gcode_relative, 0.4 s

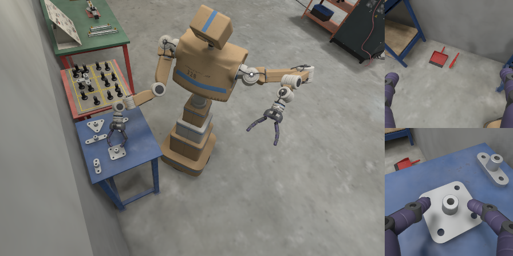R 640 -290 64, 71 33 -62, 42 -91 0, 47, tips 0 -32 146, 0 32 147. L 368 455 368, 78 -8 -63, -15 -99 -7, 126, tips 0 75 146, 0 -74 147. Base. Camera 1045 257 1171, -56 -14 -82, -41 90 12

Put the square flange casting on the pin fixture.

T1 G91 G1 X12.4 Y4.0 Z-31.2 A0.0 B0.0 C0.0 S32.0
T1 M100 (thumb) 0.0 5.3 0.1
T1 M100 (index) 0.0 -4.8 0.1
T2 G91 G1 X0.3 Y-0.3 Z0.0
